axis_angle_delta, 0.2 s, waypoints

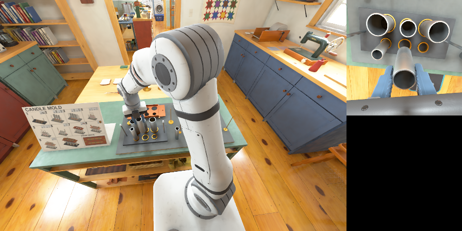R 435 282 215, 0 0 -100, 18 -98 0, 35. Base. Head -7 49. Camera 1 141 739, 65 -8 -75, -12 -99 0

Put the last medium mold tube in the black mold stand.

position: 0.0 -0.1 -3.9; rotation: 0.76 -0.65 0.03 0.2; gripper: 2.4
base: 0.0 0.0 0.0
head: 0.1 0.0
